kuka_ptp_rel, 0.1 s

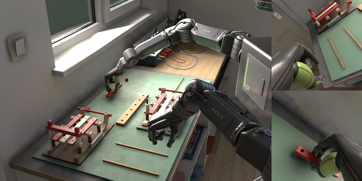R joints 96 62 -123 69 -108 38 -126, 570 -541 41, 0 0 -100, 86 -51 0, 13, tips 15 32 124, 23 60 125, 6 60 125, -10 40 62, -21 40 55. L joints 91 51 -84 125 66 -72 54, 442 118 186, 0 0 -100, -91 41 0, 17, tips 15 -24 124, 15 -70 126, 6 -44 74, -10 -40 66, -21 -40 59. Torso joints 330. Base. Camera 602 870 763, -10 -88 -46, -99 12 -2

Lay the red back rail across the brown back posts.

R: PTP_REL {A1 1.26, A2 0.72, A3 0.44, A4 4.88, A5 -4.14, A6 5.35, A7 7.83}
R: GRIP(0.4)
R: SET_ring({ring_x 0.0, ring_y 0.1, ring_z -1.7})
R: SET_little({little_x -0.4, little_y -0.1, little_z -1.6})
L: GRIP(17.6)
